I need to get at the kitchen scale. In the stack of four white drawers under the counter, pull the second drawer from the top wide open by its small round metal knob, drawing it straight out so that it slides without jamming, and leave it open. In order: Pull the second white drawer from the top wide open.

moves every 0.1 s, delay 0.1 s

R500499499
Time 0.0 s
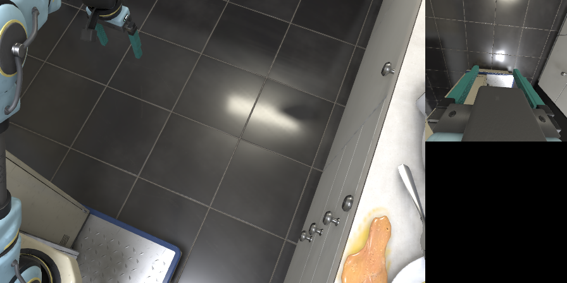C569 R442712391500600500592500462080e431597317

R502500497
R506502494500501499500
R512504488499503497500
R518505482498504495500
R525507477498505494500e504496494
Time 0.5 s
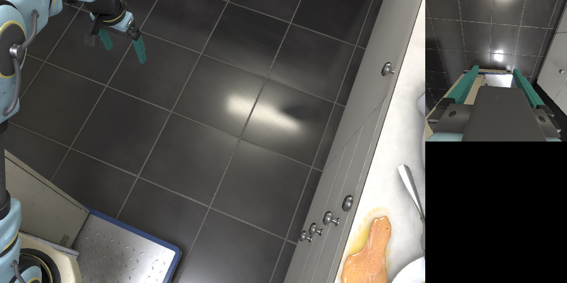C569 R446714387503600499591497459080e431596317

R530510472497506493500e508497493
R534511467497507492500
R536511465497507491500
R537511465496507490500
R538512465496508490500
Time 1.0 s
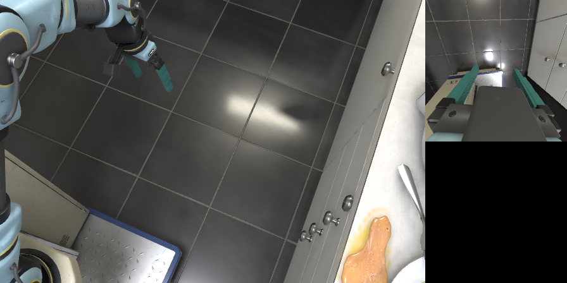C569 R464720370517598493584482449080e433595313

R538511465496508490500e503502502
R538511464496508489500e506503503
R538511464496508489500
R537510465496509489500e504508508
R538510465496509489500e506510509
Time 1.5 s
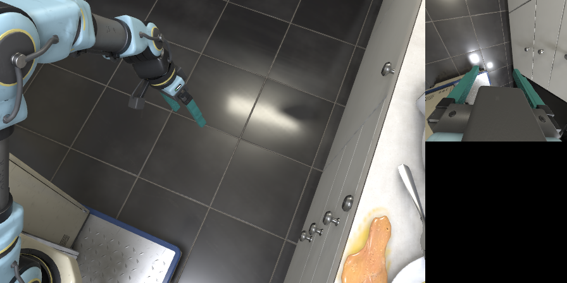C569 R485726351534592482570462439080e434596315

R538510465496509489480e504512513
R538509466496509488500e506514514
R538509466495509488500e509517515
R539508465495510487500e507520518
R538508466495510487500e503524522
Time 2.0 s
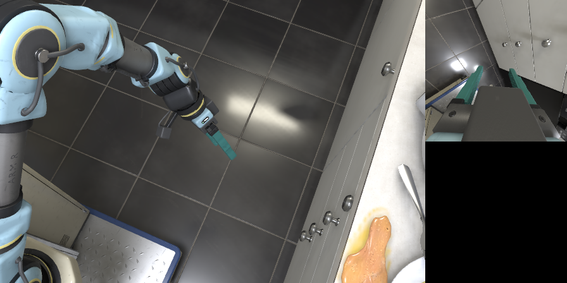C569 R507732333548581467548444432060e439603322

R537507467495510487500e505527522
R537506468495511487500e513527517
R536506469496511487500e515528516
R535506470495510486500e513532518
R533504473495510486500e511534518
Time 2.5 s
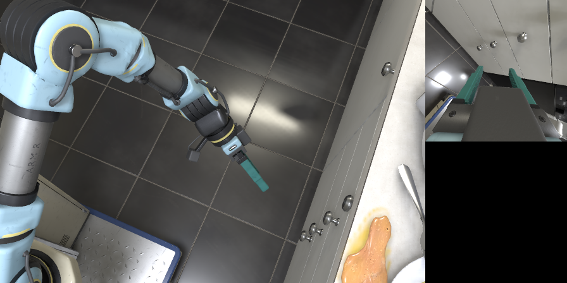C569 R527736315558565450518430431060e444617332

R531503474495510487500
R529503475495510487500
R528502478496510488500
R524501482496509489500
R518501485497507491500
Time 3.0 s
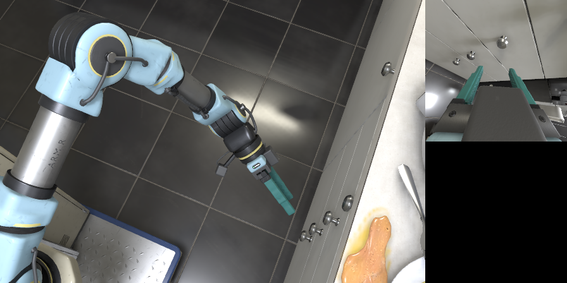C569 R544738302559545434487424437060e451636339

R513500489498505493500
R509499493498503495500
R505500497499502497500
R502499499
R500499499500500500500
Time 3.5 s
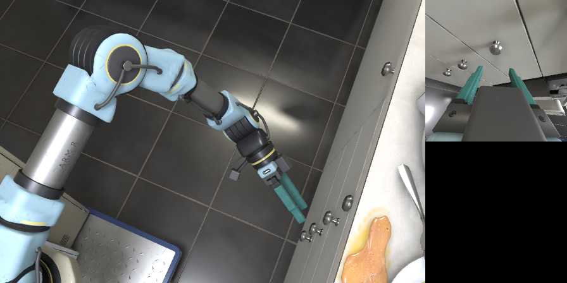C569 R550739298558537428475424441060e456645341

hold
hold
R508499498
R521499494
R528500491
R529500491500500500490
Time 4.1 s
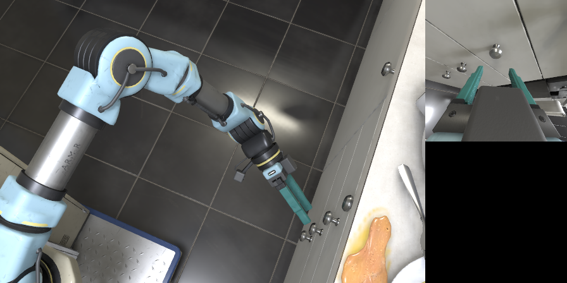C569 R554739297558537428475423441060e459647340

R524499492
R517499493
R509499495
R504499498
hold
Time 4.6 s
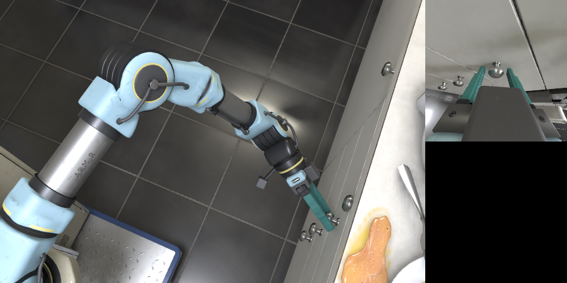C569 R565739293558537427475423441050e467650336

R499499500500500500460
R499500500500500500460
R500500500500500500460
R500499500500500500461
hold
